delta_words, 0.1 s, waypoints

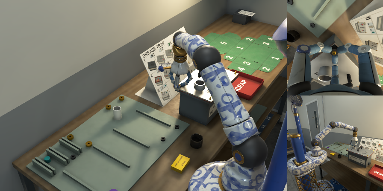R 162 889 1298, 1 100 0, 30 0 95, 16, tips 0 -18 131, 13 7 131, -13 7 131. Base. Camera 1057, 0 59 81, 100 1 0

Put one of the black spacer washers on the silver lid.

R right 0 close 15t500502499i496497497m505497497 B500500500
